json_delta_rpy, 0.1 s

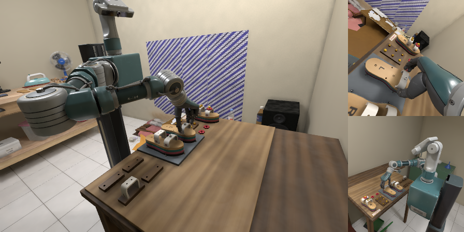R 439 -84 85, -1 0 -100, 13 99 0, 61, tips 16 9 124, 24 85 126, 7 85 125, -10 42 56, -22 42 51. Base. Camera 698 -644 390, -44 81 -39, 89 45 -9

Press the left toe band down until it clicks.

{"arm": {"position": {"x": -0.5, "y": 0.0, "z": 5.3}, "grip": 0.62, "thumb": {"thumb_x": -1.0, "thumb_y": 7.6, "thumb_z": 0.0}, "index": {"index_x": 0.0, "index_y": -6.0, "index_z": 0.0}, "middle": {"middle_x": 0.0, "middle_y": -6.0, "middle_z": 0.0}, "ring": {"ring_x": 0.0, "ring_y": -2.0, "ring_z": 7.0}, "little": {"little_x": 1.0, "little_y": -2.0, "little_z": 6.0}}}
